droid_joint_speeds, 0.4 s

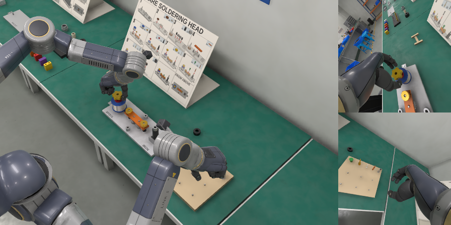R joints 74 74 -59 104 59 -91 30, 481 -393 191, 0 1 -100, 97 -25 0, 29, tips 15 24 125, 24 69 125, 6 69 125, -10 40 66, -21 39 59. L joints -1 97 -113 53 92 -109 150, 545 105 89, 0 0 -100, 21 -98 0, 46, tips 15 -16 124, 24 -78 126, 7 -77 125, -10 -40 66, -21 -39 59. Torso joints 507. Base. Camera 10 -756 1097, 45 49 -74, 73 -68 0

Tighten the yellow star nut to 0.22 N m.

[0.00, 0.00, 0.00, 0.00, 0.00, 0.00, 0.00, 0.69, 0.000, 0.000, 0.000, 0.000, 0.000, 0.000, 0.000, 0.000, 0.000, 0.000, 0.000, 0.000, 0.000, 0.000, 0.000, 0.00, 0.00, 0.00, 0.00, 0.00, 0.00, 0.00, 0.63, 0.000, -0.013, 0.000, 0.000, 0.016, 0.000, 0.000, 0.013, 0.000, 0.000, 0.000, 0.000, 0.000, 0.000, 0.000, 0.000, 0.000, 0.000, 0.000]
